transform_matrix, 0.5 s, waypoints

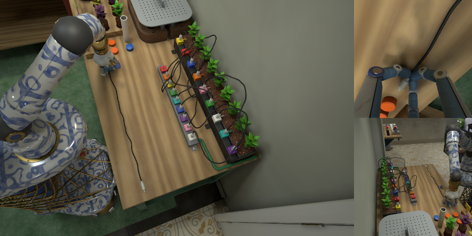R 377 310 -2, -1 -1 -100, -100 -3 1, 1, tips 0 -13 131, 1 2 131, -9 5 130. Base. Camera 379 -404 929, 23 36 -90, 93 -35 9
matrix: 0.027 -1.000 -0.007 0.377 -1.000 -0.027 -0.008 0.310 0.008 0.007 -1.000 -0.002; gripper: 0.001; thumb: 0.000 -0.013 0.131; index: 0.001 0.002 0.131; middle: -0.009 0.005 0.130
base: 0.000 0.000 0.000

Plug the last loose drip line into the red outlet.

matrix: 0.086 -0.995 0.060 0.376 -0.996 -0.087 -0.014 0.310 0.019 -0.058 -0.998 0.062; gripper: 0.000; thumb: 0.000 -0.004 0.126; index: -0.011 -0.006 0.121; middle: 0.002 -0.001 0.124
